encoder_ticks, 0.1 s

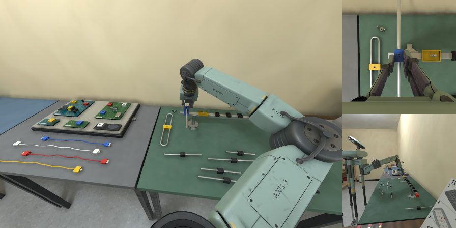R joints 49 107 -74 103 -87 86 50, 780 62 140, 38 5 -92, 14 -99 0, 21. Torso joints 606. Base. Camera 240 21 499, 77 19 -61, 24 -97 0
2603,3264,1203,3225,1056,3029,2618,21,606,0,0,2048

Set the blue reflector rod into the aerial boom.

2605,3256,1193,3235,1046,3021,2624,0,606,0,0,2048
